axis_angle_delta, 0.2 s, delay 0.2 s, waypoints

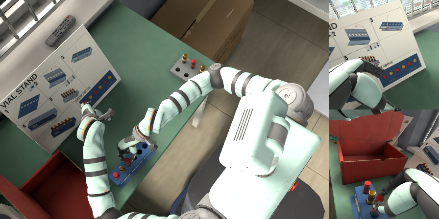R 418 166 99, -30 40 -86, 79 62 1, 5, tips 12 26 104, 13 49 105, 6 38 53. L 603 101 151, -5 -47 -88, -100 1 5, 81, tips 13 11 103, 18 -89 104, 3 -89 105. Base. Camera 121 333 1367, 23 -30 -93, -77 -63 1

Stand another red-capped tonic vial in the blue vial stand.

right position: 0.0 0.0 -1.0; rotation: -0.13 0.08 -0.99 0.3; gripper: 0.0; thumb: 0.1 1.2 -0.4; index: 0.2 -1.2 -0.5; middle: 0.0 -0.1 0.1
left position: 0.0 -0.1 0.0; rotation: 0.41 -0.78 0.47 0.6; thumb: 0.0 0.0 0.0; index: 0.0 0.0 0.0; middle: 0.0 0.0 0.0
base: 0.0 0.0 0.0
